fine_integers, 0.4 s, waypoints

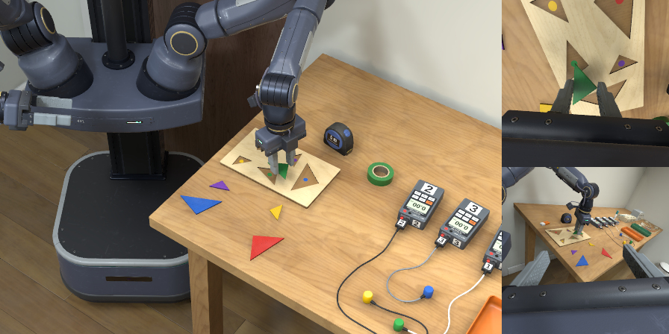R 451 -33 257, -11 98 -19, 89 18 41, 110. L 393 433 49, 1 8 -100, -57 82 6, 35. Camera 1767 343 1434, -70 1 -71, 0 100 1
45124,-3263,25746,-9737,-17186,-13248,11000,39273,43271,4905,-9368,29650,1128,3460

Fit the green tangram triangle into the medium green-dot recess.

45124,-3268,25740,-9729,-17182,-13259,11000,39087,42873,4616,-9370,29661,1123,3066
